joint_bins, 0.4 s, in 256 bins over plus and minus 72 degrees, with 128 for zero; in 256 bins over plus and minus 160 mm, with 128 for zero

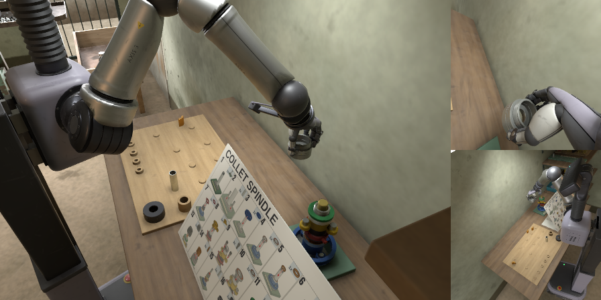R joints 150 2 -40 112 79 -41 -104, 467 -339 248, 0 0 -100, 99 15 0, 50, tips 12 9 105, 18 71 105, 4 71 106, -11 66 103. Torso joints 846. Base. Camera -54 -717 730, 48 62 -62, 79 -62 -1

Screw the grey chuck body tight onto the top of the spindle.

126 137 113 125 132 133 136 111 128 128 128 128 128 128 128 128 128 128 128 128 128 128 128 128
